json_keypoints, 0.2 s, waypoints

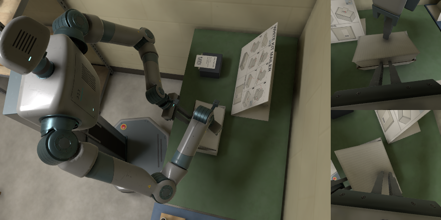R 586 -60 110, 14 7 -99, 70 -72 5, 18. L 466 0 105, 49 -22 -84, -29 -95 9, 20. Camera 573 -472 1483, -15 36 -92, 98 -3 -17
{"right": {"points": [569.2, -67.8, 228.5, 573.1, -46.2, 109.1, 599.4, -73.2, 111.0]}, "left": {"points": [407.2, 27.0, 206.5, 460.0, -18.9, 107.0, 471.4, 19.0, 103.5]}}

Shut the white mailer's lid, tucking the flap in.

{"right": {"points": [568.8, -67.2, 222.7, 572.9, -46.0, 103.2, 599.2, -73.0, 105.2]}, "left": {"points": [392.9, 34.4, 217.8, 445.0, -11.6, 118.0, 456.5, 26.4, 114.5]}}
